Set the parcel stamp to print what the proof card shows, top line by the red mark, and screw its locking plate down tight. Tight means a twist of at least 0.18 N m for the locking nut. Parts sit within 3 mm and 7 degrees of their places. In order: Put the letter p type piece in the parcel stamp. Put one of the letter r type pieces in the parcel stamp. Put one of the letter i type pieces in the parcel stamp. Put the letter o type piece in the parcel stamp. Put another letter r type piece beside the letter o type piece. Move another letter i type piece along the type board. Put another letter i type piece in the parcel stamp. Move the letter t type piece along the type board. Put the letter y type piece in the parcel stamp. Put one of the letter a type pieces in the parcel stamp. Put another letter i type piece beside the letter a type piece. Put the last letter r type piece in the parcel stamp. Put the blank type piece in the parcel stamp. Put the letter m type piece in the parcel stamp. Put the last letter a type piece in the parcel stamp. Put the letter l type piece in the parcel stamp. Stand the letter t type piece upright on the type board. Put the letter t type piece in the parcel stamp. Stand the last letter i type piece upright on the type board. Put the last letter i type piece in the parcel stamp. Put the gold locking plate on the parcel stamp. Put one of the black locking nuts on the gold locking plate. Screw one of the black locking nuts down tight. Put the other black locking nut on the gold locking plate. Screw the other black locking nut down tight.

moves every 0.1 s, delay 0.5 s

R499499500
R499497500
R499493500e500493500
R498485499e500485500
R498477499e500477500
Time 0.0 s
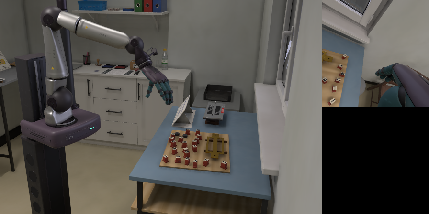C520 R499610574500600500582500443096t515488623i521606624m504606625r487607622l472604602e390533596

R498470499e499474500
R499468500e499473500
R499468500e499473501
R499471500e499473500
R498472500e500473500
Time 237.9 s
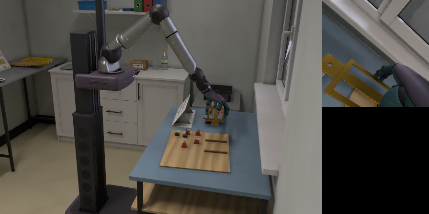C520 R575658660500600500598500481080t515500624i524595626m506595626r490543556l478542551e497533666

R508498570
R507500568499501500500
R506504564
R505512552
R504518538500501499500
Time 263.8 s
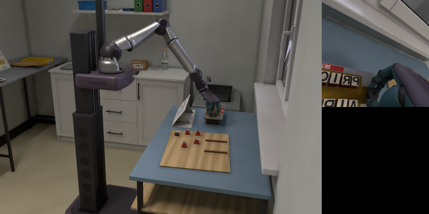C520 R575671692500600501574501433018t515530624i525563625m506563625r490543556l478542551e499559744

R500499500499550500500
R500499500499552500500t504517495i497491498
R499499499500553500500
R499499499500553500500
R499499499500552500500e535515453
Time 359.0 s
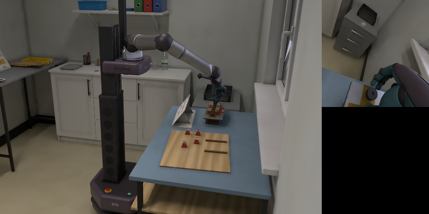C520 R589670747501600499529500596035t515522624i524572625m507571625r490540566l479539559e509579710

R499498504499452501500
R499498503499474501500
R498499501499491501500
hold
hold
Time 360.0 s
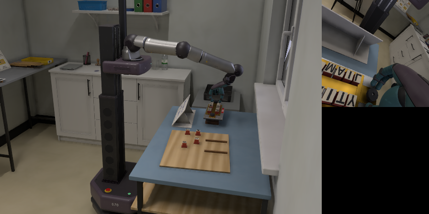C520 R589670748500600500412500547034t515522624i524572625m507571625r490540566l479539559e533589739

Rt500506500i500495500m500499500
Rt500503498i499501499m499499498
Rt501510496i498498498m499496496r500500497l500500498
Rt501513496i498495498m499492497
Rt501509497i499496499m500495498r500500497l501500497
Rt500510498i500494499m500494499r500500497
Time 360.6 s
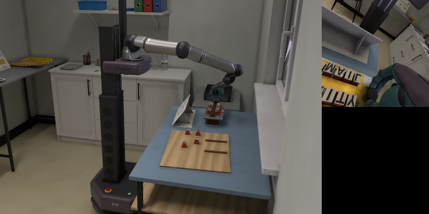C520 R589670748500600500412500547020t515529625i524564626m507564627r490540566l479539559e533589739

Rr500500497l501501498
R499500500500503500500r500500497l500500498
R499500500500521500500t500510497i499495499r500500497l500500498
R498501499500542500500
R498500499500557500500t500511497m500495498r500501497l500501498e468494450
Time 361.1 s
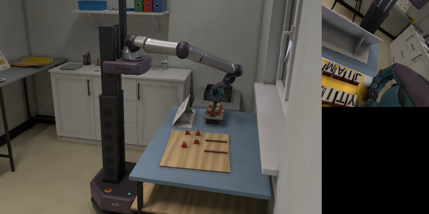C520 R589671748500600500412500547020t515530624i523565625m506564625r490540563l479539557e533589739

R498500499501563500500t501513496i498494498m500494497l500501498
R499500500501566499500t503515496i498493498m500493497
R499500500501568499500t503516495m500492497r499501499l500501499
R498499500501569499500l500501499
R498499500501568499500r499502499
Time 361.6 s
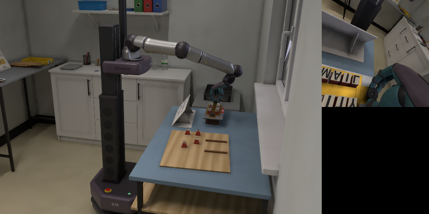C520 R589671748500600500423500564019t515530624i524564625m506563625r490540559l479539554e531588735

R498499501501564499500
R498499501501558499500
R498499501501550499500
R499500501501543499500
R499500501500538500500
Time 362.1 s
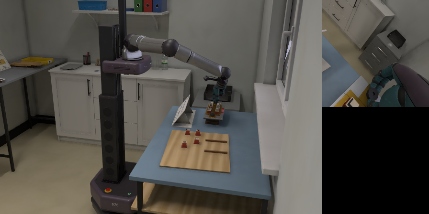C520 R589671747500600499508501600018t515530624i524564625m506563625r490541557l478541552e512580712

R499500501500534500500
R499499501499531500500
R499499501499529500500
R499499501499528500500
R499500501499528500500
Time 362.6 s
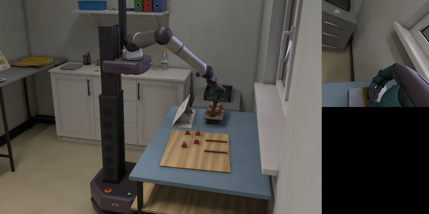C520 R589671747500600501583500556018t514530624i524564625m506563625r490542556l478541551e505559712

R500500501499528500500
R500499501499528500500
R500499501499528500500
R500499501499528500500
R500499501499527500500
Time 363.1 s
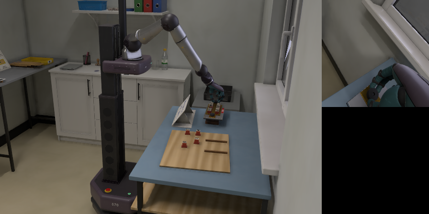C520 R589671748500600501599500514018t514531624i524564625m506564625r490542556l478541551e515545730

R500500501499525501500
R500499501499522501500
R500499501500519500500
R499499500500516500500
R499500500500514500500
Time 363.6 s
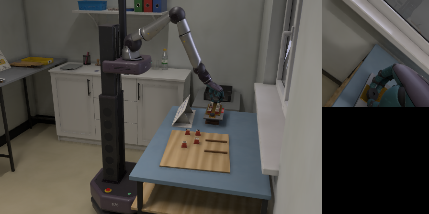C520 R588671748500600501596500472018t514531624i524564625m506563625r490542556l478541551e525539754

R499500500499513500500
R499500500499512500500t503509497i499495498m500495498
R499500500500511501500
R499500500500511501500
R497502499500511501500t503512497i499494498
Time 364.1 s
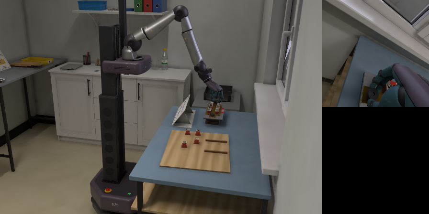C520 R589671748500600501583500445018t514531624i524564625m506563625r490542556l478541551e529539775

R498500500500511500500t502511498i499494499
R499499500500511499500t502513497m500494498
R500499501500512499500t501514496i499492498
R500499501500512500500t502515495m500493497
R500499500499513500500
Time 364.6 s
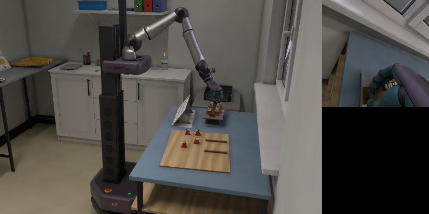C520 R589671748499600500572501431019t515530623i524564625m506563625r490542556l478541551e531545796

R500499500499515500500m500492497
R499499500500517500500
R499499500500522500500
R499499500500528500500
R499499500499535500500e492555513
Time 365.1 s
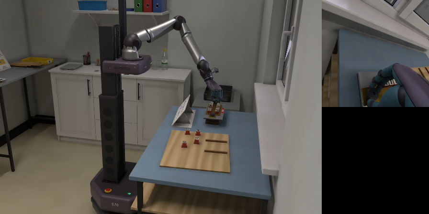C520 R589671748500600501560501420018t514531623i524564625m506564625r490542556l478541551e527564822

R500499500500541500500
R500499499500546500500
R500499499500549501500e515529476
R499499499500551501500t505513496i498491497
R499500499500552501500
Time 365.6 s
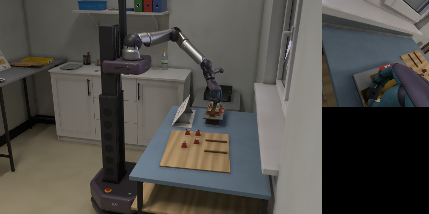C520 R589671748500600501532501405018t513531623i524564625m506564625r490542556l478541551e523585834

R499499499500553500500
R500499499500553500500e529501444
R500499498501553500500
R499499498501553500500
R499499498501553500500
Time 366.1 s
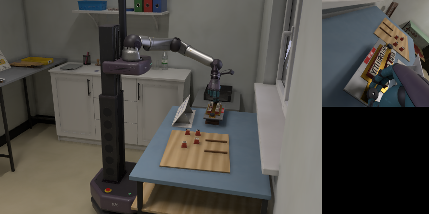C520 R589671748500600500465500406018t514531623i524565625m506565625r490542556l478541551e528597825

R499499498501551500500t500513496e516499437
R499498498501536500500t499511497m500493498
R499498498501520500500t500513496m500493497
R498498499501507500500t501511497i498492498m500494498
Rt501509498i498494498m500495498
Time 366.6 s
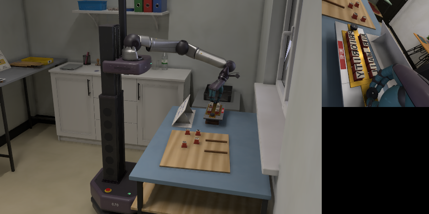C520 R589671748501600499409500458018t517531623i524565625m506564625r490542556l478541551e539596801

hold
hold
Rt500505499i499497499m500498499
R499498500500496500500t500501500i501500500m500500501
R499498500500479500500t500498500i500502500m500502500
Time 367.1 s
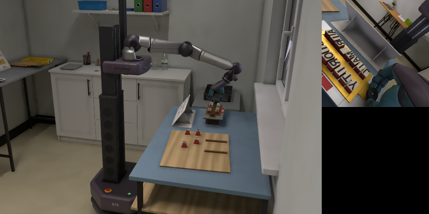C520 R589671748500600499400500497018t515531624i524565625m506563625r490542556l478541551e541596790

R499498500500459499500t500496500i500504500m500504500
R498499500500444499500t500494500i500506500m500508499r500499502l500499502e483504565
R498498500500438500500t500494500i500507500m500508499r501497503l500499504
R498498499499437500500i500503501m500505500r500498506l500499503e470507569
R498498498499437500500m500501500r500499504l501499505
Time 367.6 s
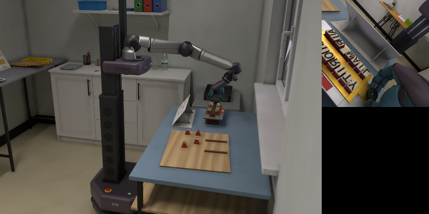C520 R589671748500600500401500490022t516529624i524566625m506565626r490542556l478541551e541596792

R498498498498437500500i500498500r500500503l501499504
R498498499498438500500i500499500m500499500r500500502l501499504
R497499498498440499500r500500502e476481536
R497500498498444499500r500500502
R497499498498450499500r500500502l500500501
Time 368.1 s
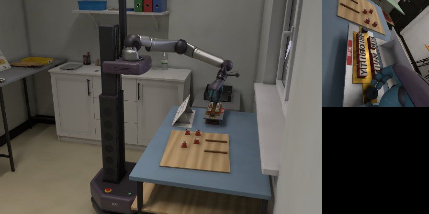C520 R589671748501600502443502418036t515522624i524573626m506573625r490540561l478540555e531597820

R497499499498457499500r500500502
R500499499499466499500
R500501498500474500500m501503501
R499500498500480500500
R498499499500483500500m500502501e512448455
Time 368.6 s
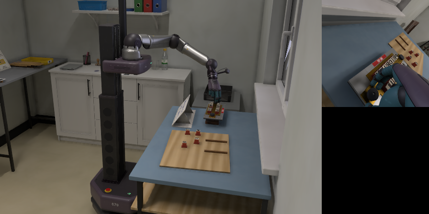C520 R589671748500600501518501402035t515522624i524572626m506571625r490540564l479539559e523590833

R498499499500486500500m500502501
R497500499500488500500m500501500
R498499499500488500500m500499500e507444407
R499497499500487500500
R501496500500486499500m500499500
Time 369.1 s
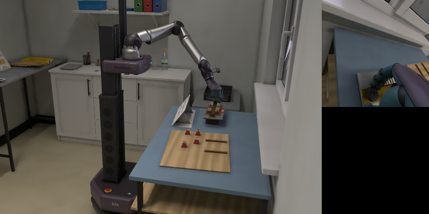C520 R589671748500600500561500421035t515522624i524572626m506572625r490540566l479539560e528562821

R501497502501486499500
R500498501501486499500
R500499500501485499500
R500499499501483500500
R499499499501480500500
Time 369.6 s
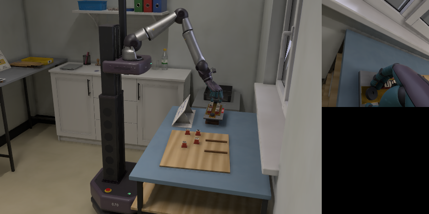C520 R588671747499600499573500432035t515522624i524572626m506572626r490540566l479539560e531544794

R499499500501476500500
R499499499500472499500
R499499499500468499500
R499499499501466499500
R499499499501466500500
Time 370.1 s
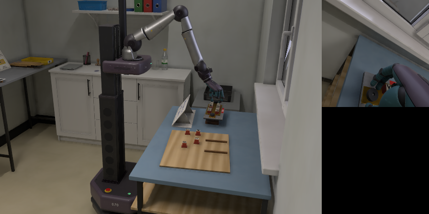C520 R589671748500600500588500453035t515522624i524572626m506571625r490540566l479539560e528538767

R499500499501466500500
R499499499500466500500
R498500499501466500500
R498500499501465500500
R499500498501463499500e472546452
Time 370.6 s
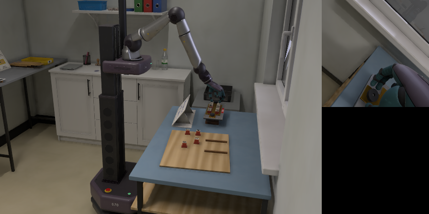C520 R589671748500600500600500492035t515522624i524572626m506571625r490540566l479539560e522540745

R499499499501459499500
R499499500501453500500
R499500500501445500500
R499500499500438500500
R499500500500432500500
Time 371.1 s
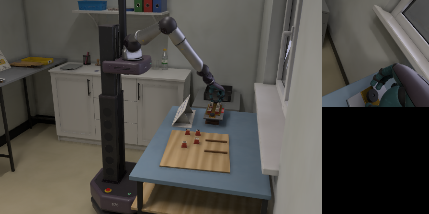C520 R589670748500600500591501541035t515522624i524572626m506571625r490540566l479539560e509551719

R499500501500429501500
R499500502500428501500
R499500503500429501500
R499500503500429501500
R499499504500429502500
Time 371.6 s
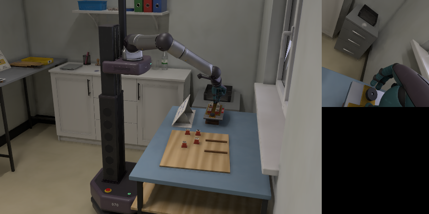C520 R589670747501600499537500593035t515522624i524572626m506571625r490540566l479539560e505573708

R499498504499443502500
R499498504499465502500
hold
hold
hold
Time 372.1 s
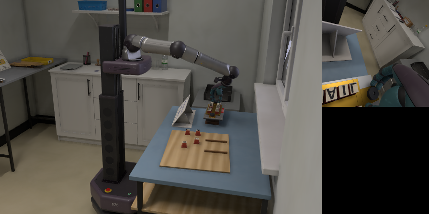C520 R589671747502600501430501571035t515522624i524572626m506571625r490540566l479539560e528587731

hold
hold
Ri500498500m500498500
Rt500511500i500487500m500488500
R498500500m500488500
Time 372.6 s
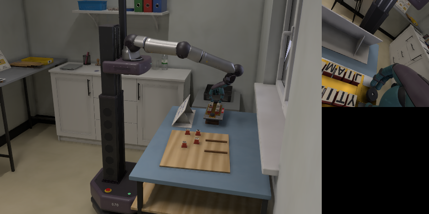C520 R589670748500600500412500547035t515522624i524572626m506571625r490540566l479539560e533589739

Rt500511500i500493499m500494499
Rt500500499i499498499m500499499
Rt500507497i498495498m500496497r500501498l500500498
Rt501514495i498491497m499492496r500500497l501500497
Rt501517495i498490497m499491496
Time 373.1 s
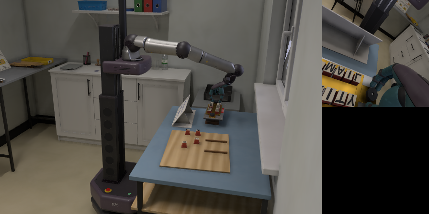C520 R589671748500600500412500547024t515527624i524566626m507565626r490540566l479539560e533589739

Ri499489497r500500497l501501497
Rr500500497
Rl501500498
R499500500500513499500i498490497r500500497l500500498
R499500499500534499500e484501471
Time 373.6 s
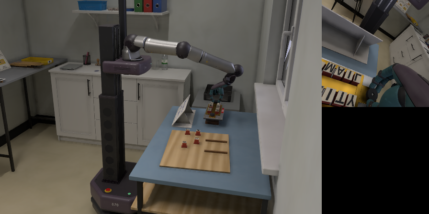C520 R589671748500600500412500547019t515529624i524563625m506563625r490540563l479539557e533589739

R499500499500553500500m500493498r500501497l500500498
R499500499501562500500
R499499499501565500500t503516495l500501498
R499499499501567499500
R498500499501569499500r499501499
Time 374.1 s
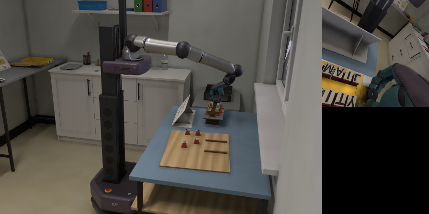C520 R589671748500600500419501559018t514530624i525563626m506562624r490540559l479540554e531588736

R498499500501569499500
R498499500501566500500
R498499500501561500500t503516495r500501499l500501499
R498500500501554499500
R498500501500547499500
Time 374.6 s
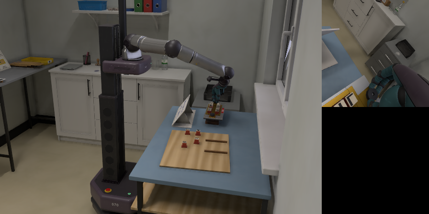C520 R589671748500600499490501599018t514530624i525563626m506562625r490541557l478541552e518584718

R498500501500540499500
R498500501500535500500
R498500501500532500500
R498500501499530500500
R498500501499529500500t505517495r500501500
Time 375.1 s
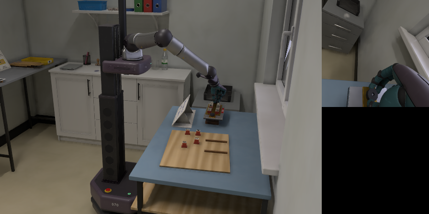C520 R589671747500600500572500569018t514529624i525563626m506562625r490542556l478542551e504567708

R498500501499529500500
R499500501500529500500
R499500501500529500500
R499500501499529501500
R499500501499529501500
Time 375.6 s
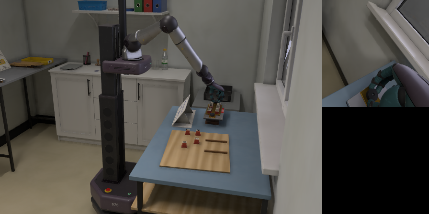C520 R589671748500600501597500525018t514530624i525562626m506562625r490542556l478542551e510550720

R499499501499528501500i497489496
R499499502499526500500
R499499502499523500500
R499500501500519500500
R499500501500516501500
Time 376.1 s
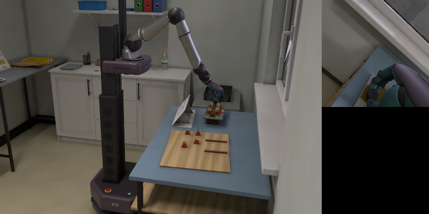C520 R589671747500600501598500482018t515530624i525563626m506562625r490543556l478542551e521541743

R499500501500514501500
R499500501500512501500
R499500501500511500500
R498500501500511500500
R498500501500511500500
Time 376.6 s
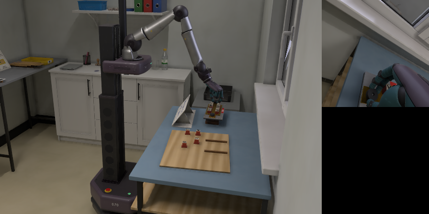C520 R589671747501600501585500447018t515529624i524563625m506562625r490543556l478542551e529539771

R497502500500511501500
R498501500500511501500
R499500501500511500500
R500499502500511500500
R500499501500511500500
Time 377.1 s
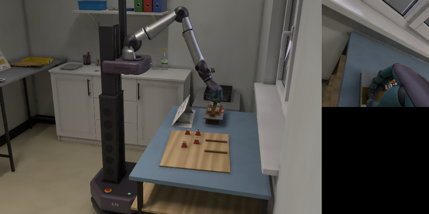C520 R589671748500600501574500433018t515530624i524563625m506562625r490543556l478542551e530542788

R499499501499512500500
R499499501499514500500
R499500501500515500500
R499500501500520500500t502516495
R499500501500525500500
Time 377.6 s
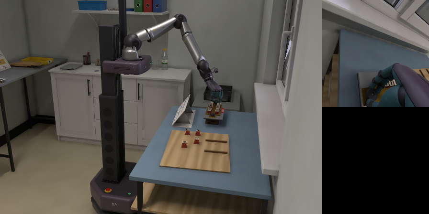C520 R589671748500600501562501421018t515530624i524563625m506562625r490543556l478542551e529559818

R499499501500532501500
R499499500500538501500
R499499500500544501500e503544493
R499500500500548501500
R499500500500550501500
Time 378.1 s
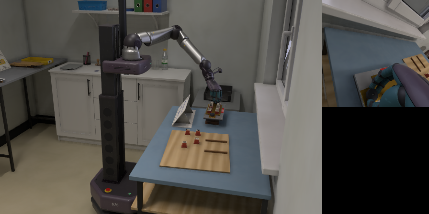C520 R589671748501600501540500408018t514530624i524563625m506563625r490543556l478542551e524579832

R499499500500552501500t505516495
R499499500500552501500e528508454
R499499500500553501500
R499499500500553500500
R500499499501553500500
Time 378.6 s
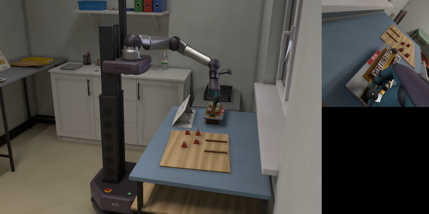C520 R589671748501600501486501401018t513530623i524563625m506563625r490543556l478542551e524594832

R500499499501553500500
R499499499501554500500
R499499499501543500500e512500447
R499499499501526500500
hold
